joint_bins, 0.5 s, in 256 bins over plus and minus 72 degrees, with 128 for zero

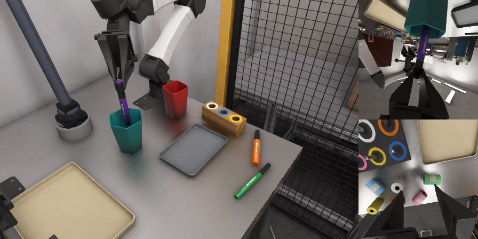R joints 0 26 74 82 88 0, 396 -294 119, -2 3 -100, 0 100 3, 75. L joints 88 -52 145 20 130 13, 172 68 190, 68 -67 -30, 71 70 4, 16. Camera 647 -261 526, -52 59 -62, 76 64 -3

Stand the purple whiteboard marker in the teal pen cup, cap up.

128 128 128 128 128 128 255 128 127 156 102 129 127 21
